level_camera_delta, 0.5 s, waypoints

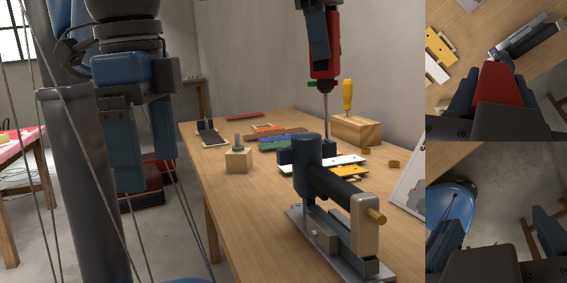R -84 114 370, 0 100 0, -21 0 -98, 94. L 193 19 599, 9 99 -7, -59 0 -80, 46. Base. Camera 328, -3 25 97, 99 11 0

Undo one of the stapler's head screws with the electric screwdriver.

R501501499500500500500 L500510501500500500490 B501500500
